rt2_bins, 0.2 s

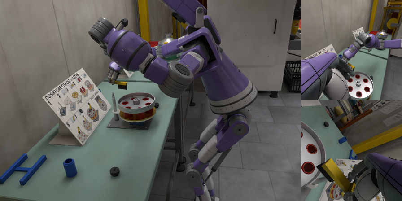R 519 78 231, 45 3 -89, 12 99 10, 17, tips 16 27 124, 25 60 126, 6 60 125, -11 43 55. L 332 329 422, -41 -41 -82, -71 71 0, 55, tips 15 -12 124, 23 -82 126, 6 -82 125, -10 -41 66. Base. Camera -14 1273 713, 24 -87 -43, -97 -23 -8

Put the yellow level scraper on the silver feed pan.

0 122 149 118 116 131 143 248 128 128 128 128 128 128 128 128 128 128 128 128 128 128 128 128 128 128 108 128 128 128 128 128 128 128 128 128 128 128 128 128 128 128
